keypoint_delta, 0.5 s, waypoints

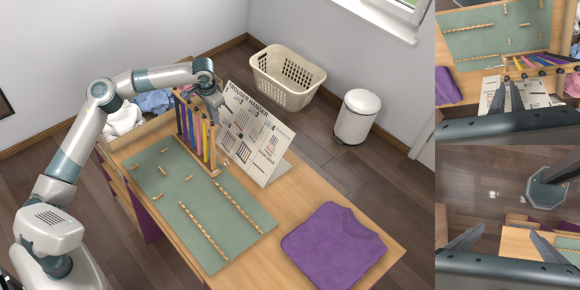R 119 1129 153, 0 100 0, -62 0 79, 128. L -12 1079 1005, 14 99 10, -62 1 79, 13. Base. Camera 1442, 0 78 63, 100 0 0

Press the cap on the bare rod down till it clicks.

R499500501501499498501501498 L500513499509500490492500511 B500500500
